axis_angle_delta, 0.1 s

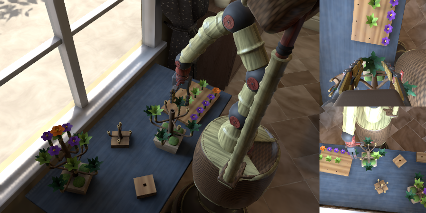R 396 -106 248, 0 0 -100, -98 -18 0, 65. Base. Camera -84 839 1390, 36 -56 -75, -82 -56 3

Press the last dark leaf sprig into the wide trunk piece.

position: 0.0 0.0 -0.5; rotation: 0.33 -0.94 0.11 0.1; gripper: 5.1
base: 0.0 0.0 0.0
